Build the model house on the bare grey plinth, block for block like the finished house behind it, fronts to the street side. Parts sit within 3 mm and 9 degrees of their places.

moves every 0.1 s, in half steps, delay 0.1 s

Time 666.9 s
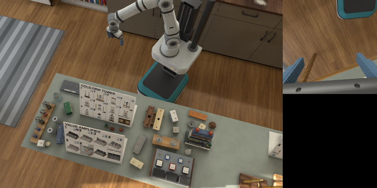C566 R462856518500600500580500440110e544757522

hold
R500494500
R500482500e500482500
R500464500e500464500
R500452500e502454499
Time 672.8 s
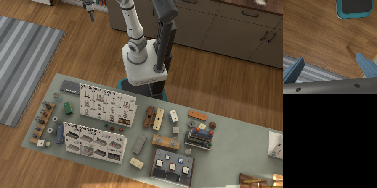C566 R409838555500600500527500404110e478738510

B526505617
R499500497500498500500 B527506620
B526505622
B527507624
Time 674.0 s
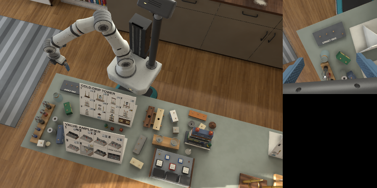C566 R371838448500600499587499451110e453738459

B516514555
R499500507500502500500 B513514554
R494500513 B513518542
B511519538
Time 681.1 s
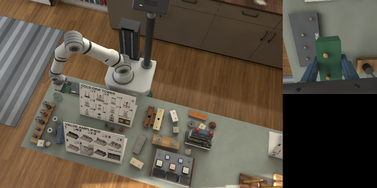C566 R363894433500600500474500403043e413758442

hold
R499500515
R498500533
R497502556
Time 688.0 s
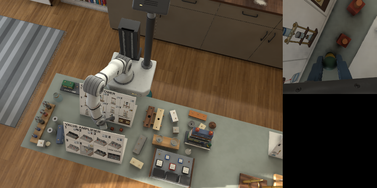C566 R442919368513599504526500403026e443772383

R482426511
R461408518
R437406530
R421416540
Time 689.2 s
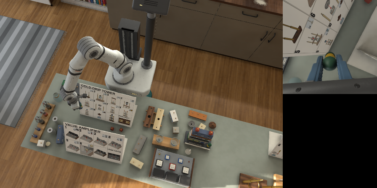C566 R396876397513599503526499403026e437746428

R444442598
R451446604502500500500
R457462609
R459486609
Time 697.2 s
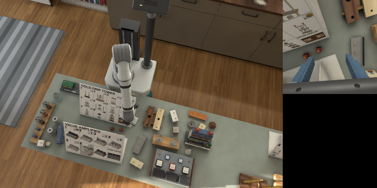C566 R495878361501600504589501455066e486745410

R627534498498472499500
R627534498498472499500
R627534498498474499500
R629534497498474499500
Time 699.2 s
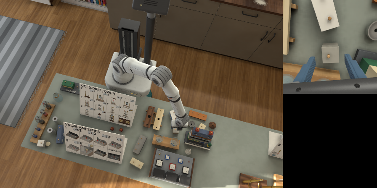C566 R575910358500600504600500500060e536780394

R500550500
R500532500500500500460
R500516500500500500460
R500506500500500500460
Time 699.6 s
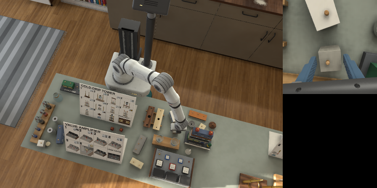C566 R576919358500600507600500497047e538786391

R500502500500500498460
R500502500500500500490
R500502500500500500490
R500502500500500500490
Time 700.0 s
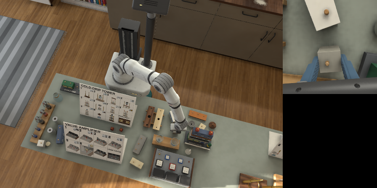C566 R576919358500600507600500497043e538786391

hold
hold
hold
R498480500
R498454500500502500500
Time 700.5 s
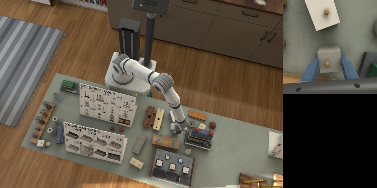C566 R575918358500600507600500497043e537785392

R494416501500506500500
R488388503500510500500
R476374504500514500500
R463374507500516500500
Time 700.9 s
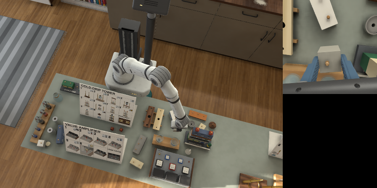C566 R573897358501600507599500490043e529770399

R445380511500518500500
R432390515500518500500
R415402516500520502500
R402414520502520501500
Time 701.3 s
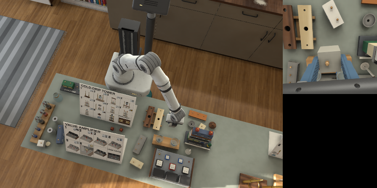C566 R558873361502600506597499476043e513753409

R390428523502522501500
R382442523500522502500
R376454524500524502500
R375464526500524502500
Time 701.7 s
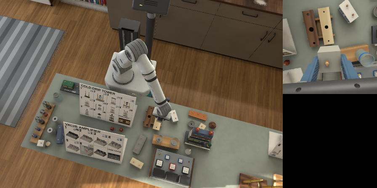C566 R531859366503600506591499458043e495742422

R373474527500524502500
R371480527500526502500
R369482528500526502500
R370482532500526502500
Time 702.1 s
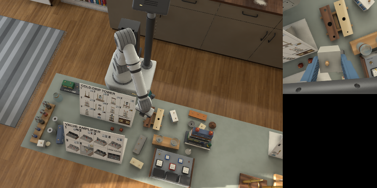C566 R507855371505600506583499444043e482737435

R371484536500528502500
R371484538500528502500
R372484539500528502500
R372482541500528502500
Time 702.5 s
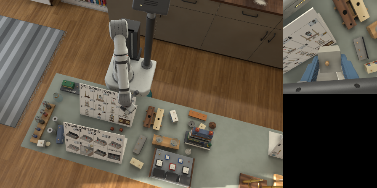C566 R480852379506600505570499428043e476735448

R375482545500528502500
R376484549501528504500
R375484551501528504500
R375484553502528501500
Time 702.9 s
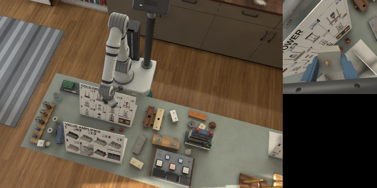C566 R453848389507600503554499416043e477735456

R378484556502528501500
R378484558501528504500
R379484562501528504500
R380484564502528501500
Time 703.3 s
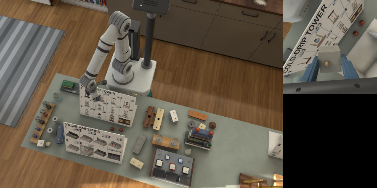C566 R428845401507600501535499406043e478735455

R382486566502528501500
R383490568502526501500
R384498572502526501500
R384508572502524501500
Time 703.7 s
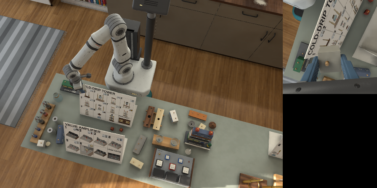C566 R404842415508600501516499401043e469735450

R385526569500524502500
R390544566500524502500
R401566559500522502500
R410584553502522501500
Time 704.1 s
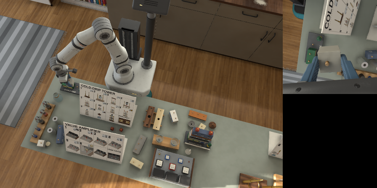C566 R381851429508600499498499400043e450739447

R426602545502520501500
R441614537500520502500
R455624527500518502500
R468630520500518502500
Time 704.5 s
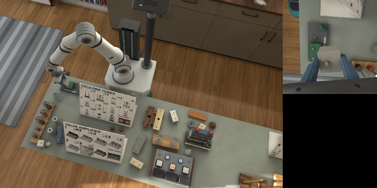C566 R368874436508600499484500401043e426748446

R478630512500516502500
R485622508500512502500
R493596504500510502500
R497568503
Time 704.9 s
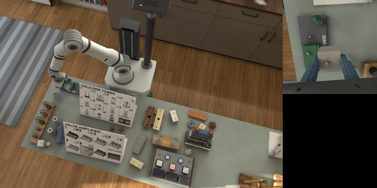C566 R365899438507600499474500403043e409761445

R500534500
R500512500500502500500
hold
hold
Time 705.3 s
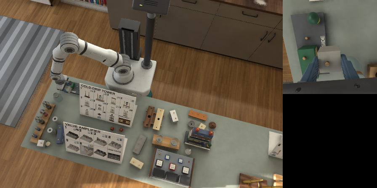C566 R365903438507600498473500404043e406764445

R515498503
R534498506
R553500516
R562502526
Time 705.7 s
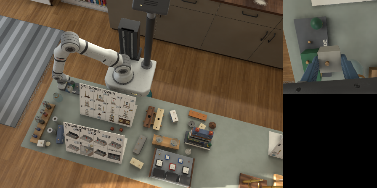C566 R373903441506600498473500404043e408762446

R551508541
R533516550
R514532542
R504542526
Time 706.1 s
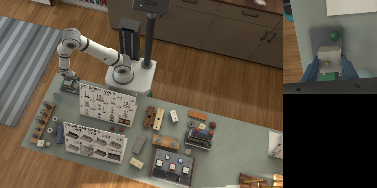C566 R379907449507600498473500404043e407762451

R501538512
R499528504
R500518500
R500514500
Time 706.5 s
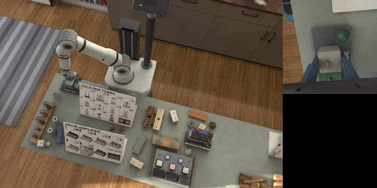C566 R379914451507600498473500404043e402767452

R500514500
R502514500
R502508500
hold
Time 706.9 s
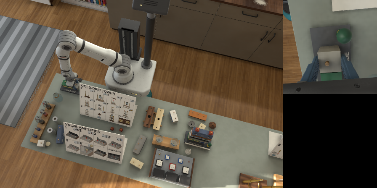C566 R378916451507600498473500404043e401769452

hold
R502504500500500500515
hold
hold
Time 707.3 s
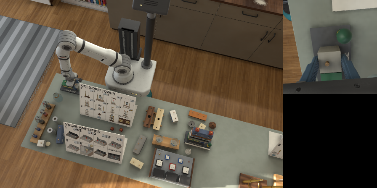C566 R379916451506600498473500404055e400769452

hold
R500498500
hold
hold
R500476500500498500500
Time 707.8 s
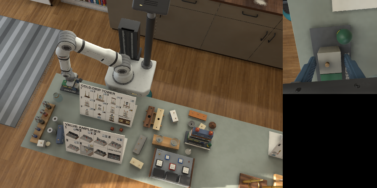C566 R379916451506600498473500404058e400769452

R500450500500496500500
R501416498500490500500
R503390495500482500500
R505374488500476500500
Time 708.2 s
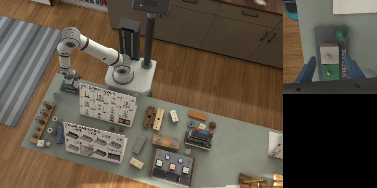C566 R379900450506600499480500402058e413757452

R508370482500472500500
R512370472500470498500
R516374465500466498503
R523380451500464500500
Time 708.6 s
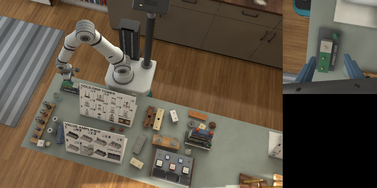C566 R382872445506600500502500400058e437743450

R530390437500462500500
R540404418500460498500
R545420405500458498500
R551442395500456498500
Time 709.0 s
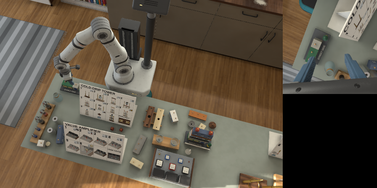C566 R390851429506600502531500405061e457737448

R555462388500454498500
R558480381500454498500
R559494379500454498500
R563502380500452498500
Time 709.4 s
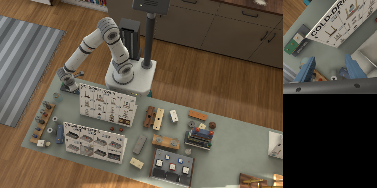C566 R402846405505600505560501420061e463736445

R566506381498450499503
R570508382498450499500
R573508384498450499500
R575508387500448498500
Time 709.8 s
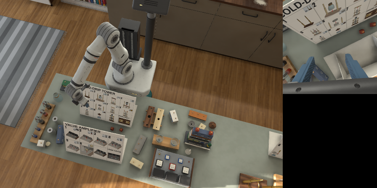C566 R417847380503600506585501447064e463737437

R578508388500448498500
R583508391498450499500
R585508393498450499500
R588508396498450499500
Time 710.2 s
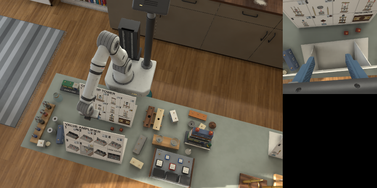C566 R434848358501600507598501482064e464740425

R592508397500450498500
R596508403500450498500
R598508404500450498500
R599510408498452499500
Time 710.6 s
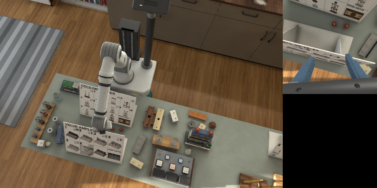C566 R456849335498600507597500523064e469744412

R601514409498454499500
R602522411500456498500
R600534414500456500500
R595550417500458500500
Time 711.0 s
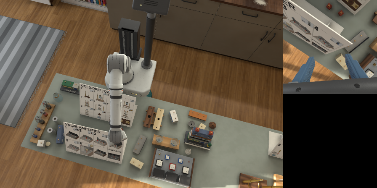C566 R475853319496600507587500549064e476752397

R590566422498460499500
R580586431498462499500
R568602442500462498500
R555616454500466498500
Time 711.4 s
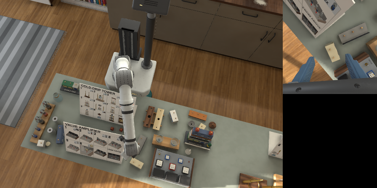C566 R492870305495600505569500572064e485766381

R543624465498468499500
R527628477498472500500
R517624486500476500500
R508600492500482498500
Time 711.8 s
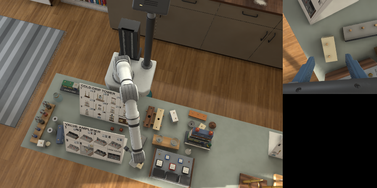C566 R499895299494600504553500585064e490782369

R503568497498488499500
R502534500498494500500
R500512502
hold
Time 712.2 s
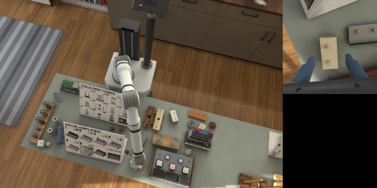C566 R499905299494600504548500588064e491787366

hold
hold
R503512497500500500497
R503528495
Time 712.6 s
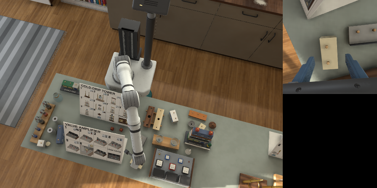C566 R499905299494600504548500588064e491788366

R503548495500502500500
R501558498
R502556500
R502544500498500500497
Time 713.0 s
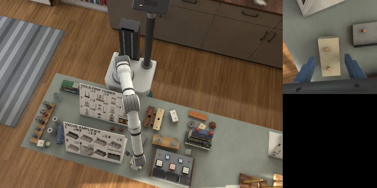C566 R500918298494600504549500587058e492795362

R500532500
R500520502500500500460
R500510500500500498460
R500504500500500498460
